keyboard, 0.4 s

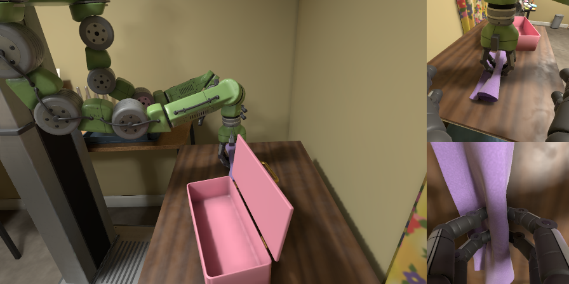R 37 492 769, 0 100 0, -100 0 5, 12, tips 18 -17 145, 18 11 144, -18 11 145, -18 -12 145. L 11 381 913, 19 34 -92, -98 0 -20, 126, tips 18 88 137, 18 -88 138, -18 -88 138, -18 88 138. Base. Camera 512, -3 47 88, 100 7 0

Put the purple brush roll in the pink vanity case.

R> r12 s1 x12 thumb 0 1 0
